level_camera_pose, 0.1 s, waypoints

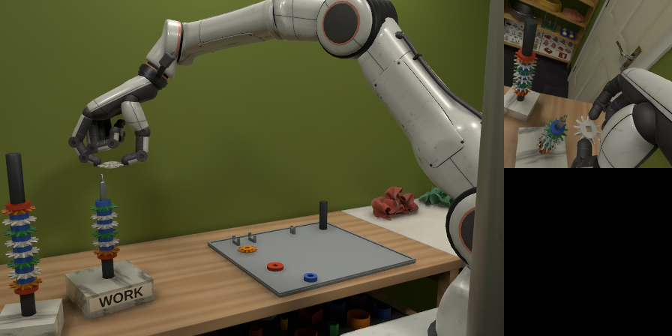R -286 186 998, -1 99 -15, -100 -3 -9, 21, tips 24 37 154, 24 97 156, 9 63 95, -14 59 85, -31 57 77. Base. Camera 448, 0 19 98, 100 1 0
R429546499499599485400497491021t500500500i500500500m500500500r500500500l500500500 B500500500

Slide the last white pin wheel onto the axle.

R426546497498599485400496491007t500503500i500498499m500500499r500500499l501500499
